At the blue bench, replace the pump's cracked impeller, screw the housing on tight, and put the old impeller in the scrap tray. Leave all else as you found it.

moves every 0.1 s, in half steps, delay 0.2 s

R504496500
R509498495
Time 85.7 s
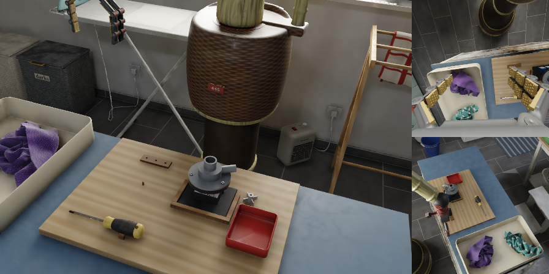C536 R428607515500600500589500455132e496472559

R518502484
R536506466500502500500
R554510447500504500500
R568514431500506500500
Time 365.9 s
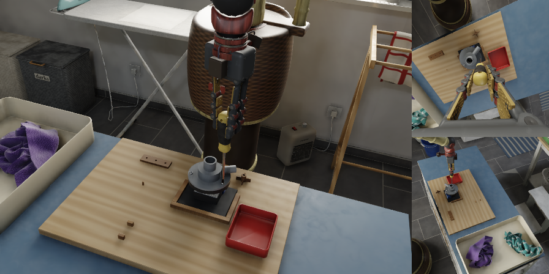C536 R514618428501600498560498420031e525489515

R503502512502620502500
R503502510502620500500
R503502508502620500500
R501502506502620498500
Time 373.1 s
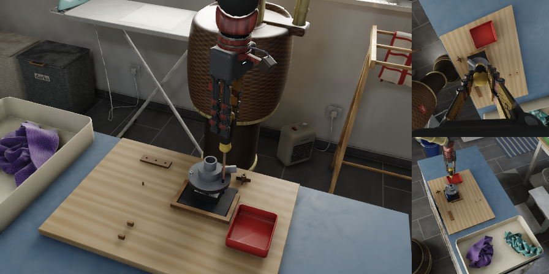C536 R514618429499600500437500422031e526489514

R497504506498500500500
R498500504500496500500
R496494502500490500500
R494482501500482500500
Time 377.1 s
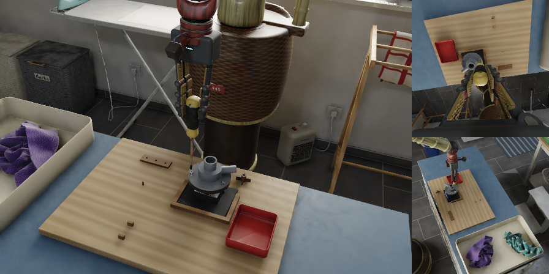C536 R496617437500600500412500547031e519486521

R502504498500594500500
R502504500498616500500
R500504498498620500500
R496504498498620500500
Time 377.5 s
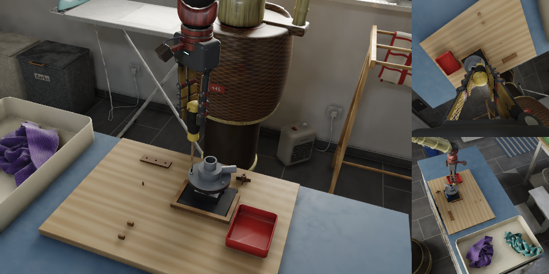C536 R497618437500600501461499592031e518487519

R494504497498620500500
R496504498498622502500
R494504499498622502500
R492504501498620502500
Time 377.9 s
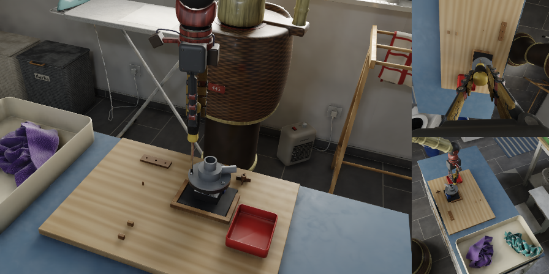C536 R497618435501600501548498588031e518488518

R490504503498620502500
R489504505498620502500
R491504505500622504500
R493504507500622504500
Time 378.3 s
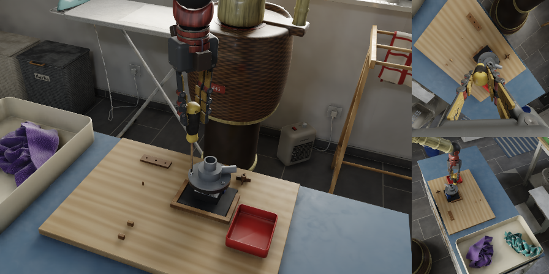C536 R496618435502600500596498529031e517488518

R495504510500620504500
R495504512500620504500
R495504512502620502500
R497504512502622502500
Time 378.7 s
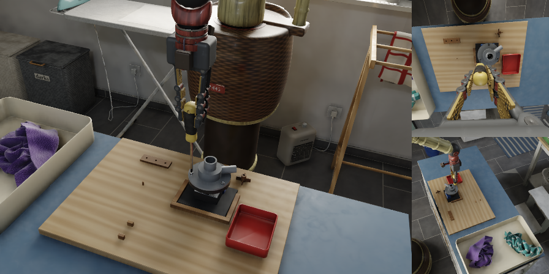C536 R495618436501600499582498443031e517487519

R499502512502622502500
R501502512502620502500
R501502512502620500500
R503502510502620500500
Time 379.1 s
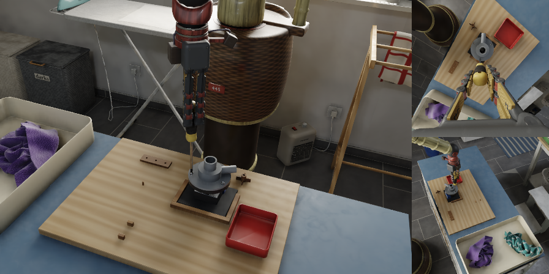C536 R495618437500600498506498400031e518486520

R505502509502620500500
R507502507502622500500
R504502504502622498500
R504502504500620498500
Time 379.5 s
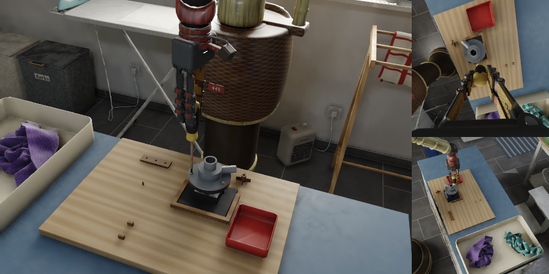C536 R496618438498600499419498442031e519486520

R502502504500612498500
R500502504500572498500
hold
hold
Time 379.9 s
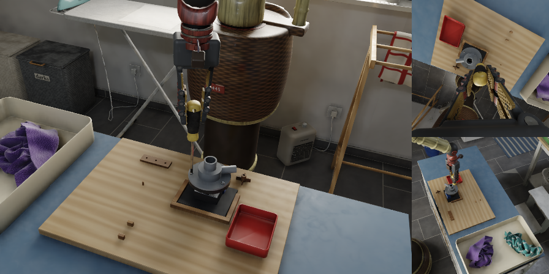C536 R496618437499600500400499501031e518487520

R500502504
R500500504
R498492504
R497484506498492500500
R495482506498452500500
R493488505498406500500
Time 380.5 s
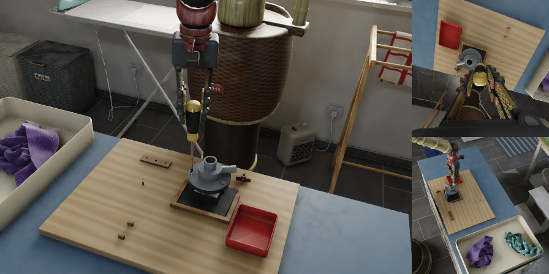C536 R496617437500600501400500502031e518486520

R496494502500384500500
R496496500500382500500
R496496498500382500500
R498496498500380500500
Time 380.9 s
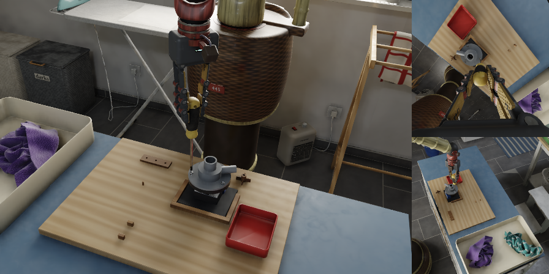C536 R495616437500600500422500438031e518486521

R498496500500380500500
R500496500500380500500
R500496502498380500500
R500496502498380500500
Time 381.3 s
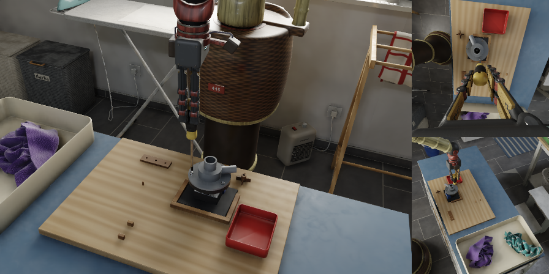C536 R495616436500600500499500400031e518486520

R502496500500382500500
R502496500500382500500
R502496500500380500500
R502496500500380500500
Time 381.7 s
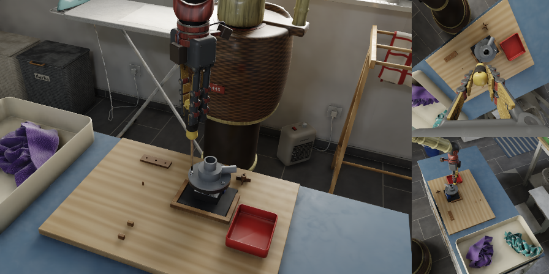C536 R496616436501600500584499446031e518486520

R504496502500380500500
R504496502500380500500
R503496506498380500500
R503496508498380500500
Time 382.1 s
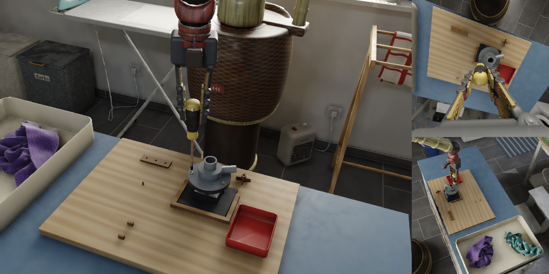C536 R496616435500600501595499532031e518487519

R503496506500380500500
R503496506500380502500
R502496504500380500500
R501496506500390500500
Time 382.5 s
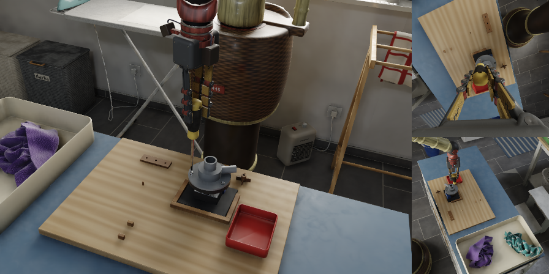C536 R497616436500600501533500594031e519486520

R500496504500430500500
Re498512498
hold
hold
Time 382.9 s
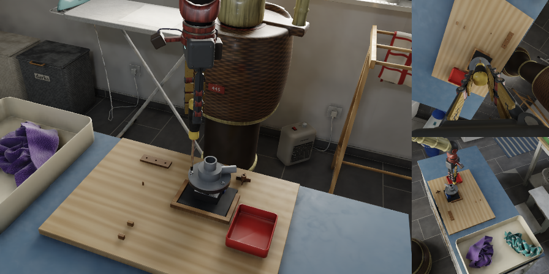C536 R497616436499600501481499598031e519486520

hold
hold
R500498504500498500500
hold
hold
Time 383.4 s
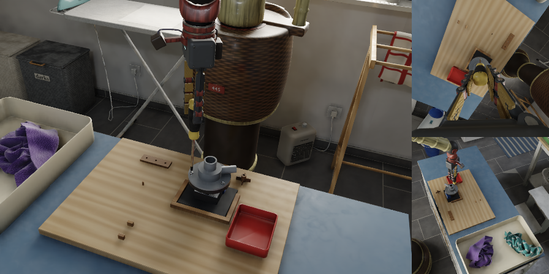C536 R497616436499600501481499598031e519486520

R498496502
hold
hold
R500508504
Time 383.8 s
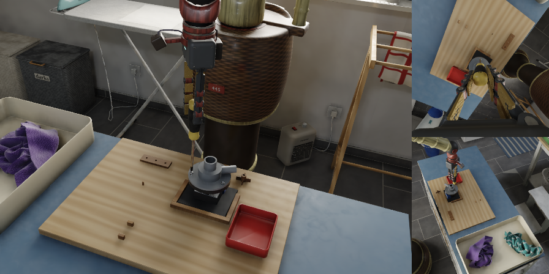C536 R497616436499600501480499598031e519487520

R499516506498508500500
R500512504498550500500
R496506496500596500500
R494506495500616500500
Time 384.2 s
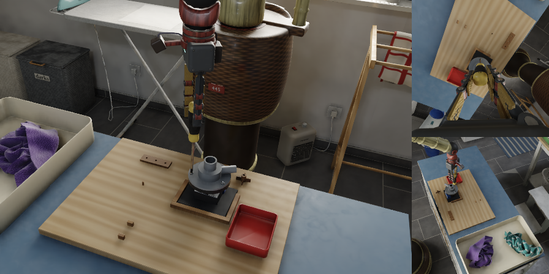C536 R497618436500600500495500600031e519487519

R490506495500620500500
R488506501498620500500
R490506503498620502500
R491506507498622504500
